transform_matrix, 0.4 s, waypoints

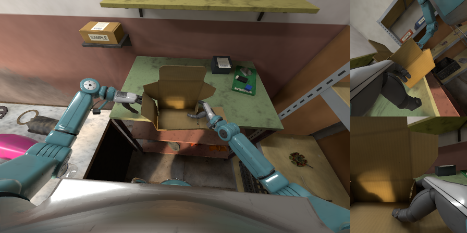R 524 -60 817, 27 80 -54, 95 -14 27, 55, tips 29 15 124, 21 85 125, 4 84 125. L 475 194 865, 4 -42 -90, -11 90 -43, 58, tips 15 -10 124, 21 -84 126, 4 -82 125. Base. Head 4 57. Camera 141 5 1339, 54 4 -84, 7 -100 0
right matrix: -0.142 0.952 0.270 0.524 0.590 -0.138 0.796 -0.060 0.795 0.273 -0.542 0.817; gripper: 0.055; thumb: 0.029 0.015 0.124; index: 0.021 0.085 0.125; middle: 0.004 0.084 0.125
left matrix: -0.993 -0.109 0.038 0.475 -0.114 0.898 -0.424 0.194 0.012 -0.426 -0.905 0.865; gripper: 0.058; thumb: 0.015 -0.010 0.124; index: 0.021 -0.084 0.126; middle: 0.004 -0.082 0.125
base: 0.000 0.000 0.000
head: 0.070 0.998

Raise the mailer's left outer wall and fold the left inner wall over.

right matrix: -0.146 0.952 0.269 0.522 0.602 -0.131 0.788 -0.059 0.785 0.277 -0.554 0.808; gripper: 0.061; thumb: 0.015 0.008 0.125; index: 0.022 0.083 0.125; middle: 0.004 0.083 0.125
left matrix: -0.946 -0.321 0.051 0.461 -0.304 0.817 -0.491 0.214 0.116 -0.480 -0.870 0.858; gripper: 0.060; index: 0.022 -0.084 0.126; middle: 0.004 -0.085 0.125
